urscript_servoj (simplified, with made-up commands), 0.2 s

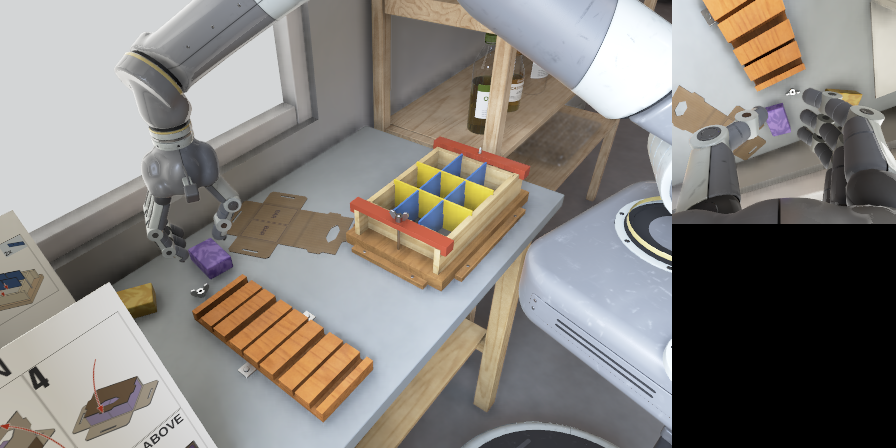R joints -39 49 0 73 -16 66 -58, 582 432 142, 0 4 -100, 21 98 3, 44, tips 0 -34 176, 30 32 178, 0 33 178, -30 32 178. Torso joints 805. Camera -114 569 675, 67 -39 -62, -55 -84 -6
servoj([-0.6836, 0.8526, -0.0059, 1.2818, -0.2771, 1.1549, -1.0148])
rq_move(181)
set_thumb([0.000, -0.034, 0.176])
set_index([0.030, 0.032, 0.178])
set_middle([0.000, 0.033, 0.178])
set_ring([-0.030, 0.032, 0.178])
set_torso([0.805])

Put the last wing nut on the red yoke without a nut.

servoj([-0.6731, 0.9419, 0.0415, 1.1902, -0.3227, 1.1549, -1.1736])
rq_move(182)
set_index([0.030, 0.032, 0.177])
